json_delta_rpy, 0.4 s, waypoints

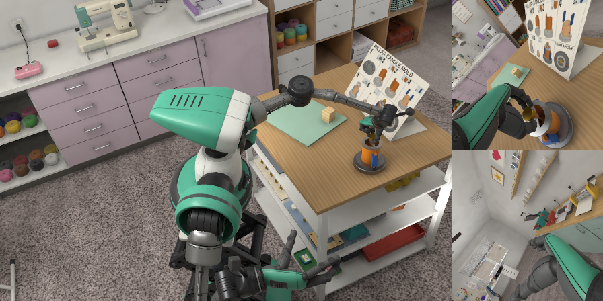R 351 -363 513, 53 85 9, 85 -52 -4, 96, tips 15 -12 123, 21 106 124, 4 106 125, -13 107 122, -28 104 102. L 565 437 159, 0 0 -100, 38 -93 0, 27, tips 15 -25 125, 24 -67 126, 6 -68 125, -10 -40 66, -21 -39 60. Base. Camera 368 -942 1369, -23 71 -67, 97 18 -14

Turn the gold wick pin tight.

{"right": {"position": {"x": -0.1, "y": 0.1, "z": 0.1}, "thumb": {"thumb_x": -0.1, "thumb_y": 0.0, "thumb_z": 0.0}}, "left": {"position": {"x": -0.1, "y": 0.2, "z": -0.5}, "rotation": {"roll": 0.1, "pitch": 0.1, "yaw": -24.4}, "grip": 0.10, "thumb": {"thumb_x": -0.1, "thumb_y": -4.0, "thumb_z": -0.9}, "index": {"index_x": -0.8, "index_y": 5.3, "index_z": -0.7}, "middle": {"middle_x": 0.0, "middle_y": 2.5, "middle_z": -0.6}, "ring": {"ring_x": -0.1, "ring_y": -0.1, "ring_z": -0.4}, "little": {"little_x": -0.2, "little_y": -0.4, "little_z": -0.2}}, "base": {"forward": 0.0, "left": -0.2, "turn_left": 0.0}}
